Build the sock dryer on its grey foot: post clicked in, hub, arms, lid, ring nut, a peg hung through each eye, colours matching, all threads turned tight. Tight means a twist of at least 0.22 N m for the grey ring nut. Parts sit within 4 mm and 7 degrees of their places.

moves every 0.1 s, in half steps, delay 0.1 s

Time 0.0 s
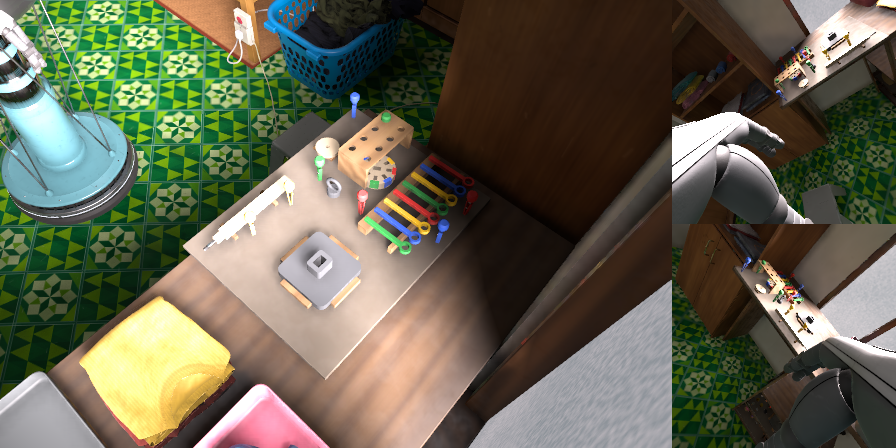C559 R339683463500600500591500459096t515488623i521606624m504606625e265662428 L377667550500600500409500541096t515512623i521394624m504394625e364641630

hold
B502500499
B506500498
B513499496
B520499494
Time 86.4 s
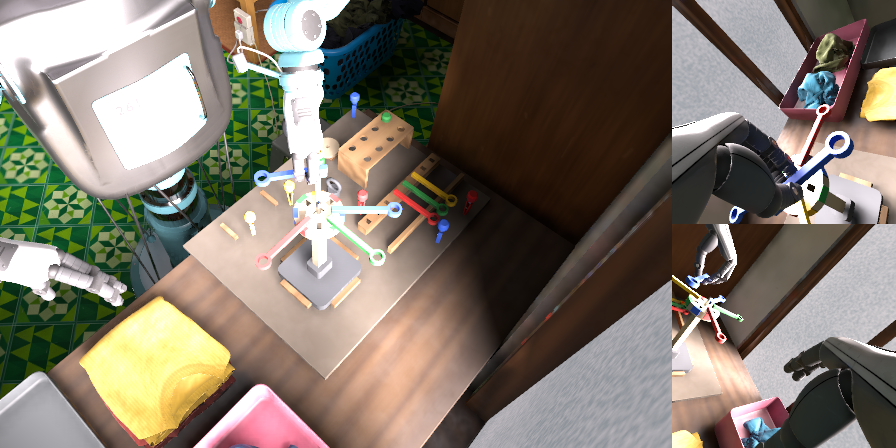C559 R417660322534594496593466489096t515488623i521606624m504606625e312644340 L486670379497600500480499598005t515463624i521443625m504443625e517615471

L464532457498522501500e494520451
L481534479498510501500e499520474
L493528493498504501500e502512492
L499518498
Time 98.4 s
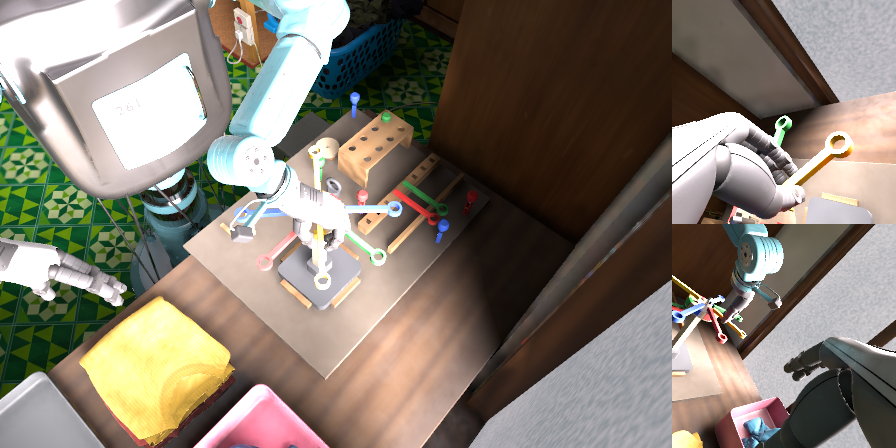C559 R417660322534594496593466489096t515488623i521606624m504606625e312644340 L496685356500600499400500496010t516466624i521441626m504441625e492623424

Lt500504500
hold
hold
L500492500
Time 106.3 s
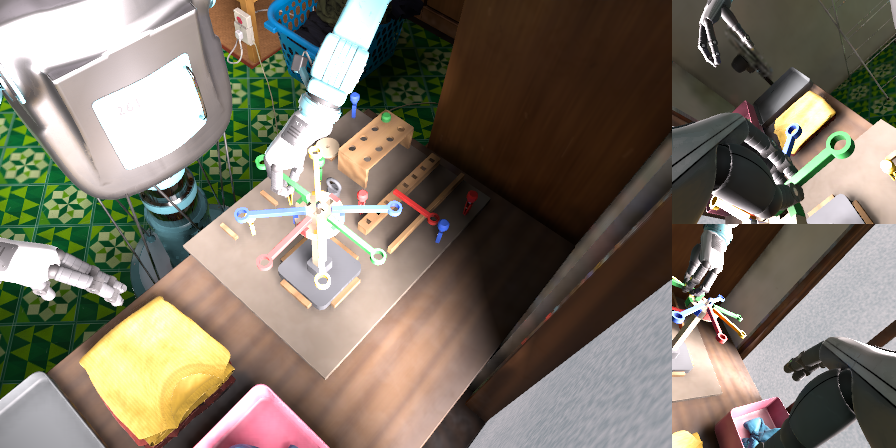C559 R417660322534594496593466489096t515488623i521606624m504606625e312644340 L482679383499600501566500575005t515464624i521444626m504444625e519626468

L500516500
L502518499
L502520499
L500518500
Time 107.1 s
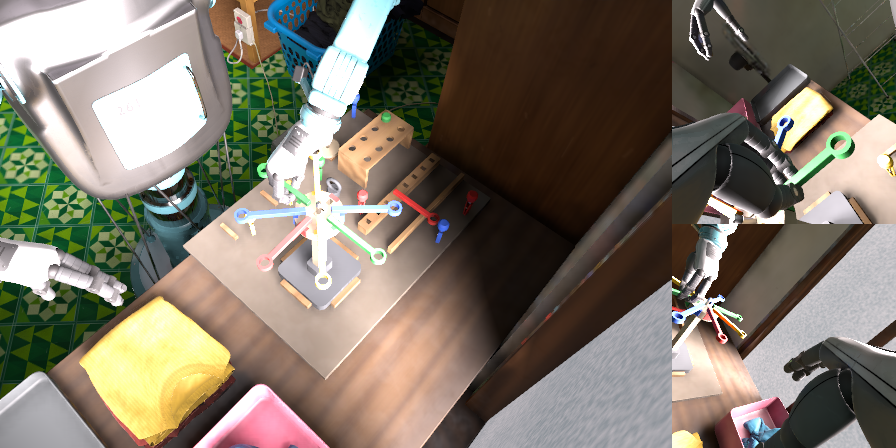C559 R417660322534594496593466489096t515488623i521606624m504606625e312644340 L482684383499600501566500575005t515464624i521444626m504444625e520628467

Lt500492498i500505498m500503499
Lt500499500i500501500m500501500
Lt500501500i500499500m500499500
Lt500501500i500498500m500498500
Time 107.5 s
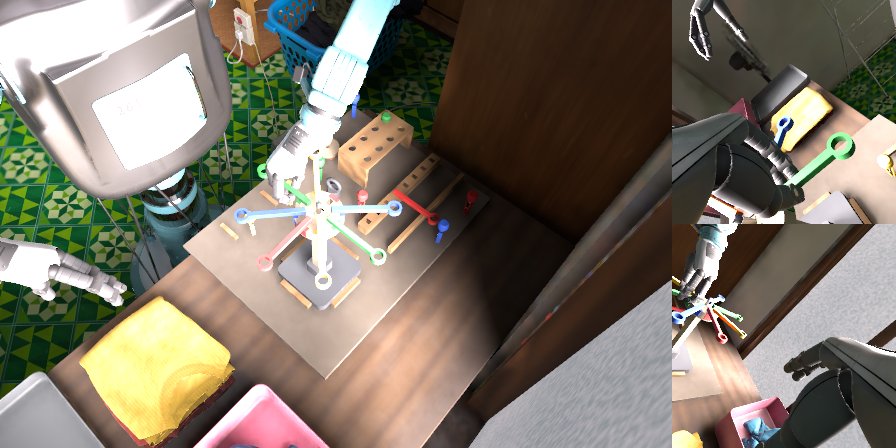C559 R417660322534594496593466489096t515488623i521606624m504606625e312644340 L482684383499600501566500575007t515465625i521443626m503443626e520629467

Lt500502500i500498500m500497500
Lt500502500i500497500m500497500
Lt500505500i500494500m500495500
Lt500503500
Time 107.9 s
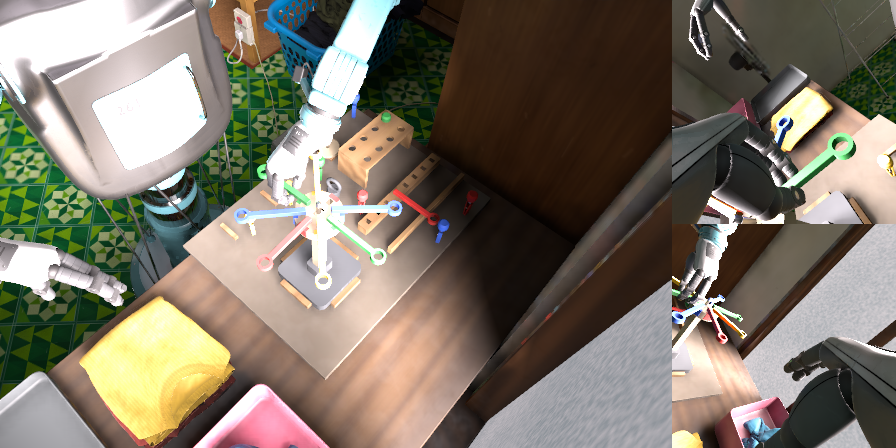C559 R417660322534594496593466489096t515488623i521606624m504606625e312644340 L482685383499600501566500575013t515468625i521440626m503440625e520629467

hold
Lm501499500
L500492500
L500480500
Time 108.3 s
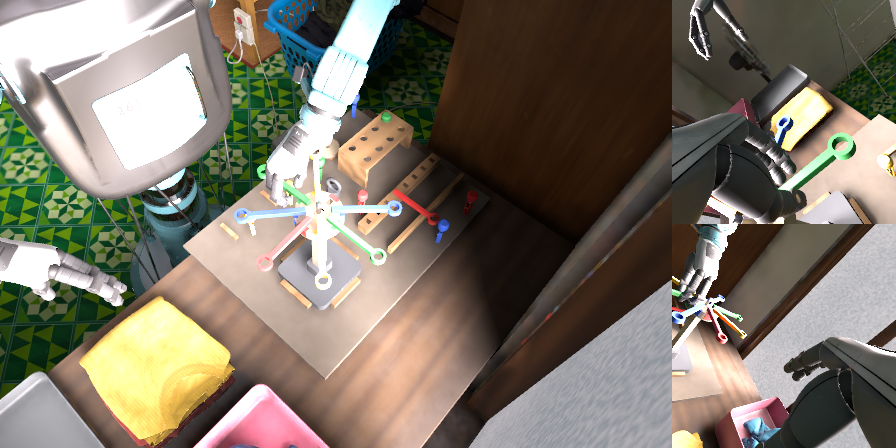C559 R417660322534594496593466489096t515488623i521606624m504606625e312644340 L482684383499600501566500575019t515470625i521436626m504437626e520629467

L513470506
L536468517
L563476537t500499500i500501500m500501500e505500547
L589490554e510510565
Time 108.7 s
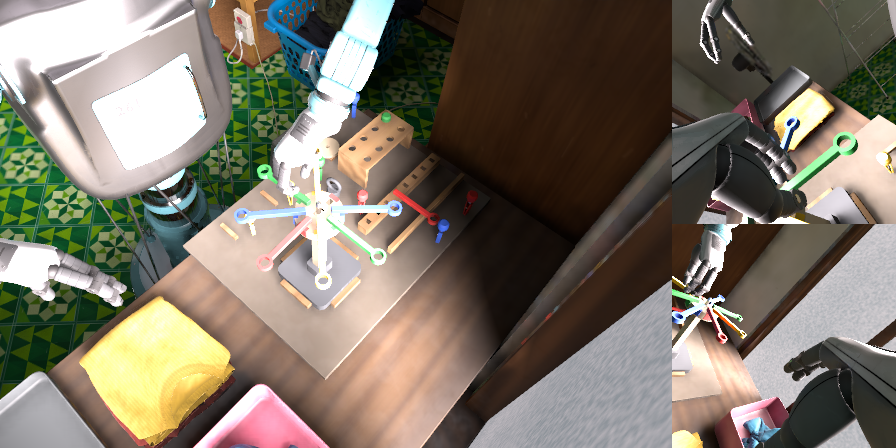C559 R417660322534594496593466489096t515488623i521606624m504606625e312644340 L487679385499600501566500575019t515470625i521436626m504436626e520627470

L602508567e509522571
L605528572e506530570
L600548568e503532558
L594568562501502497500
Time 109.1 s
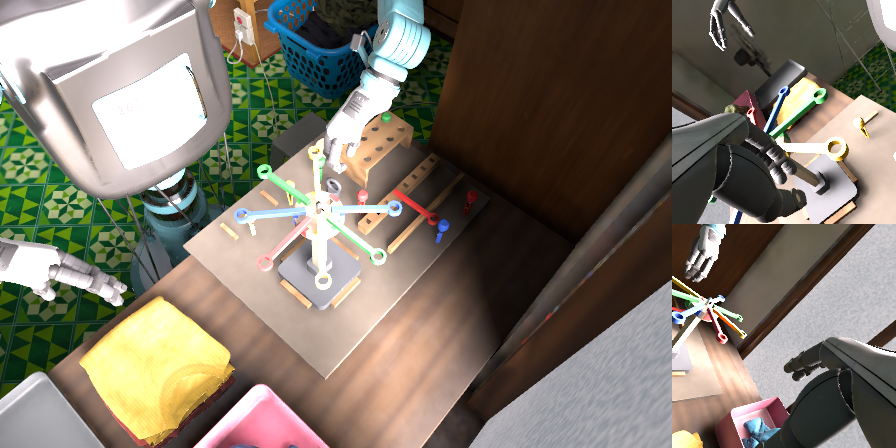C559 R417660322534594496593466489096t515488623i521606624m504606625e312644340 L508682399499600500566501575017t515470625i521437626m504437625e522631485

L588586552
L580600540
L575606529503500498500
L571610520502502496500e503540476
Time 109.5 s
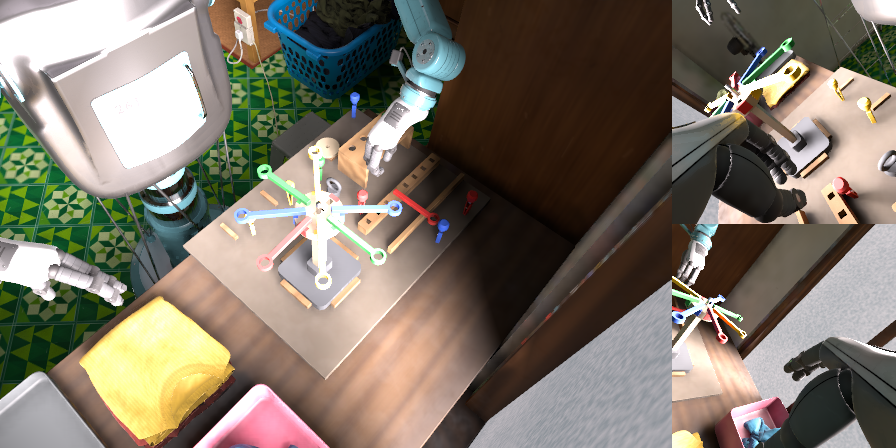C559 R417660322534594496593466489096t515488623i521606624m504606625e311643341 L526700410499600500566500575017t515470625i521437626m504437625e522640492

L565606512e503540464
L560596508e501544461
L548574504e497540463
L530550502e497528471
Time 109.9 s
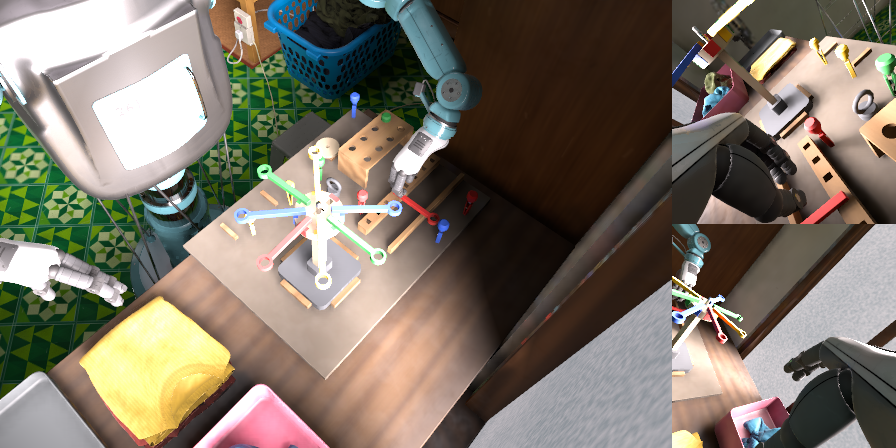C559 R417660322534594496593466489096t515488623i521606624m504606625e312644340 L540722413500600501567499574017t515469625i521437626m504437625e522650485

L514528500
hold
L502502499
hold
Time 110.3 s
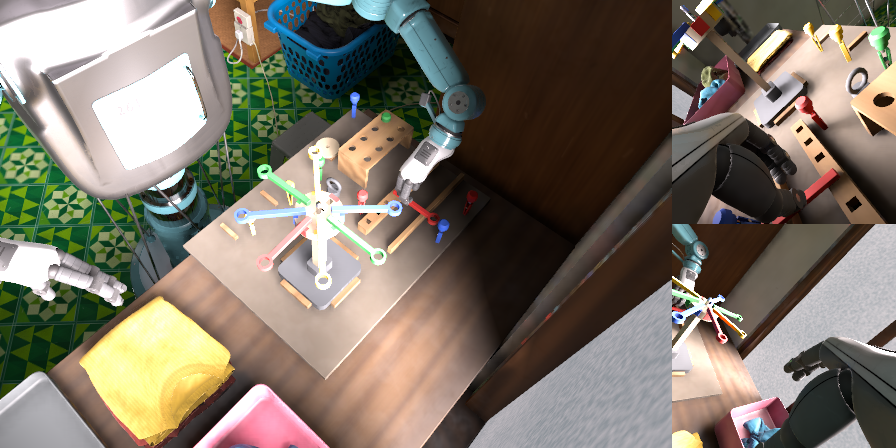C559 R417660322534594496593466489096t515488623i521606624m504606625e312644340 L543727413501600501567498574017t515469625i521437626m504437625e522654481

L500500500
L500506500
L503516501
L502526499
L502536499
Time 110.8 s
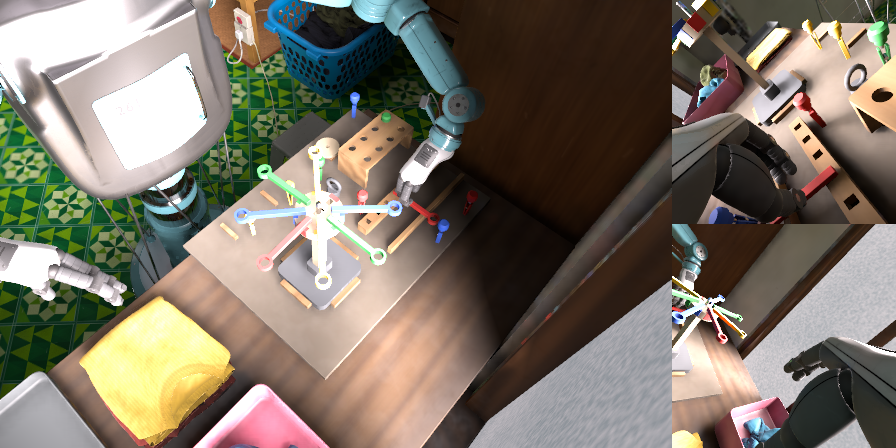C559 R417660322534594496593466489096t515488623i521606624m504606625e312644340 L543729413501600501567498574017t515469625i521437626m504437625e522655480

L501536502
L501528502
L500516500t500494500i500506500m500505500
hold
